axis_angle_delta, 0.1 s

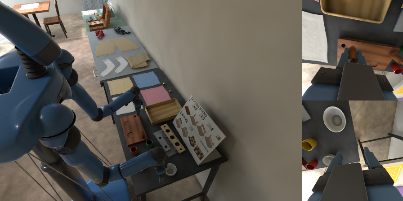R 450 -250 957, 0 0 -100, 0 -100 0, 70. L 465 308 937, 0 0 -100, 0 -100 0, 27. Base. Camera 286 -713 2015, 21 70 -68, 95 -31 -3

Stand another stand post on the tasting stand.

right position: 0.0 0.0 0.0; rotation: 0.79 0.20 -0.58 0.1
left position: -1.4 3.0 -0.4; rotation: 0.89 0.43 0.14 0.3; gripper: 0.0
